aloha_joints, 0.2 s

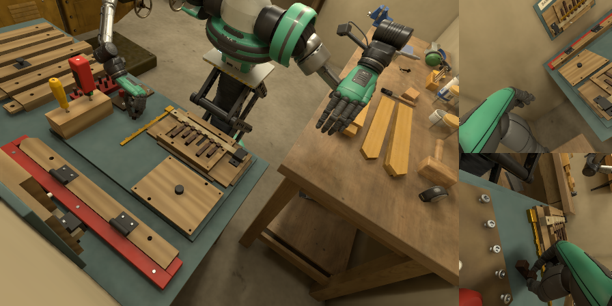R joints 85 62 -101 103 125 -44 -113, 465 -146 838, 43 24 -87, -50 87 0, 2, tips 15 34 124, 16 58 126, 7 44 67, -10 40 59, -21 39 54. L joints -5 63 66 126 84 -111 12, 314 441 1141, 0 0 -100, -100 1 0, 96, tips 15 12 123, 21 -106 124, 4 -106 125, -13 -107 122, -28 -104 102. Torso joints 250. Base. Camera 907 410 1515, -61 -20 -77, -54 82 21
[-0.090, 1.098, 1.149, 2.207, 1.465, -1.934, 0.208, 1.00, 0.015, 0.012, 0.123, 0.021, -0.106, 0.124, 0.004, -0.106, 0.125, -0.013, -0.107, 0.122, -0.028, -0.104, 0.102, 1.481, 1.087, -1.762, 1.798, 2.180, -0.760, -1.975, 0.02, 0.015, 0.034, 0.124, 0.016, 0.058, 0.126, 0.007, 0.044, 0.067, -0.010, 0.040, 0.059, -0.021, 0.039, 0.054, 0.250, 0.000, 0.000, 0.000]

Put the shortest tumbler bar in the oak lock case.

[-0.090, 1.098, 1.150, 2.207, 1.465, -1.935, 0.208, 1.00, 0.015, 0.012, 0.123, 0.021, -0.106, 0.124, 0.004, -0.106, 0.125, -0.013, -0.107, 0.122, -0.028, -0.104, 0.102, 1.487, 1.092, -1.760, 1.808, 2.176, -0.763, -1.964, 0.00, 0.016, 0.046, 0.120, 0.017, 0.046, 0.122, 0.007, 0.044, 0.065, -0.010, 0.040, 0.058, -0.021, 0.040, 0.053, 0.250, 0.000, 0.000, 0.000]
